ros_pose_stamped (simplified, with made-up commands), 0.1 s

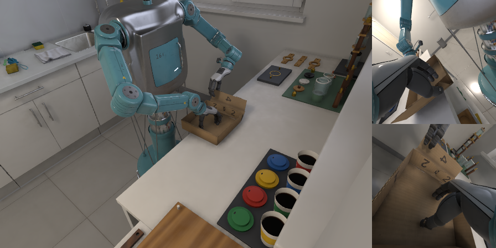R 397 -27 16, 1 0 -100, 36 93 1, 71, tips 15 3 125, 21 89 126, 4 89 125. L 317 140 86, 0 -23 -97, 3 97 -23, 26, tips 16 -26 125, 21 -67 125, 4 -67 125. Base. Camera 902 -749 743, -52 57 -63, 77 63 -7
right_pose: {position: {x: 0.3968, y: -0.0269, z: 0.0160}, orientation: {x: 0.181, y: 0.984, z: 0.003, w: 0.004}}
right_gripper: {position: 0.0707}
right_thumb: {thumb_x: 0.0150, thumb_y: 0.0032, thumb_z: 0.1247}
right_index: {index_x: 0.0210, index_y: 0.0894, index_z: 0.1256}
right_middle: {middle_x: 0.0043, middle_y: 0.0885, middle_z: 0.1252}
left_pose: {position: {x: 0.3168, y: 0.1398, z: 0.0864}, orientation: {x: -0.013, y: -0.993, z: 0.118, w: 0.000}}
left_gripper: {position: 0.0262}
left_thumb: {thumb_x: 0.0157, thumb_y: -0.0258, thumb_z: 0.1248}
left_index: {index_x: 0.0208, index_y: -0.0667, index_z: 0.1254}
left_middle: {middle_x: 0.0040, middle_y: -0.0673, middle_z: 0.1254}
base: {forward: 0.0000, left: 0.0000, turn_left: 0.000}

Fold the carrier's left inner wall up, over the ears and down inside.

right_pose: {position: {x: 0.3956, y: -0.0299, z: 0.0020}, orientation: {x: 0.182, y: 0.983, z: 0.000, w: 0.001}}
right_gripper: {position: 0.0559}
right_thumb: {thumb_x: 0.0150, thumb_y: 0.0102, thumb_z: 0.1247}
right_index: {index_x: 0.0210, index_y: 0.0864, index_z: 0.1256}
right_middle: {middle_x: 0.0043, middle_y: 0.0875, middle_z: 0.1252}
left_pose: {position: {x: 0.3189, y: 0.1170, z: 0.0970}, orientation: {x: -0.013, y: -0.999, z: 0.037, w: 0.002}}
left_gripper: {position: 0.0025}
left_thumb: {thumb_x: 0.0167, thumb_y: -0.0458, thumb_z: 0.1198}
left_index: {index_x: 0.0208, index_y: -0.0547, index_z: 0.1224}
left_middle: {middle_x: 0.0039, middle_y: -0.0613, middle_z: 0.1234}
base: {forward: -0.0001, left: 0.0000, turn_left: 0.000}
